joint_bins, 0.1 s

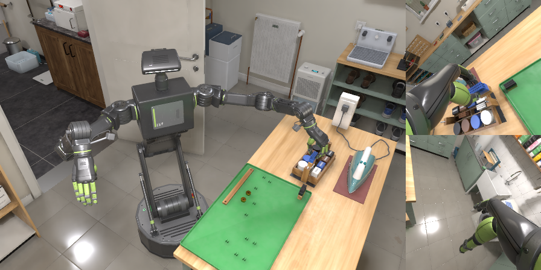R joints 86 56 -39 89 62 -106 26, 520 -397 350, 0 0 -100, 99 -16 0, 96, tips 15 -12 123, 21 106 124, 4 106 125, -13 107 122, -28 104 102. L joints 74 67 -46 71 56 -81 27, 545 579 225, 1 1 -100, -85 -53 -1, 16, tips 15 -31 124, 24 -62 125, 7 -62 125, -10 -42 56, -22 -41 51. Torso joints 431. Base. Camera 1384 -305 1256, -72 28 -64, 36 93 0

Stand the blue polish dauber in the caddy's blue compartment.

128 128 128 128 128 128 128 255 128 128 128 128 128 128 128 128 128 128 128 128 128 128 128 126 136 131 125 134 130 119 2 128 128 128 128 128 128 128 128 128 128 128 128 128 128 128 128 128 128 128
